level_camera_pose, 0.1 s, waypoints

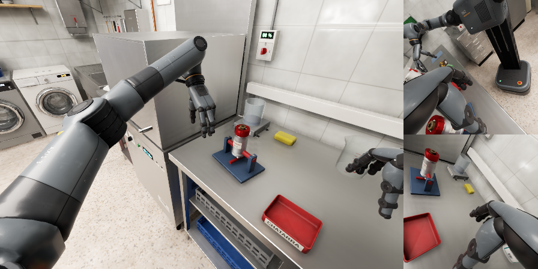R 373 304 243, 0 100 -1, 26 1 97, 96, tips 17 -13 122, 29 106 123, 6 107 125, -18 107 121. L -7 298 499, -1 100 -1, -50 0 86, 83, tips 17 3 124, 28 -96 125, 6 -97 125, -13 -40 67. Base. Head 18 34. Camera 530, 0 56 83, 100 0 0
R593576311500600499526501597096t500500500i500500500m500500500r500500500 L498575375499600499450500586083t500500500i500500500m500500500r500500500 B500500500 E500500

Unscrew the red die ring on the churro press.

R593576310500600500526500597096 L498574374498600500449499586083t500501500 B520500471
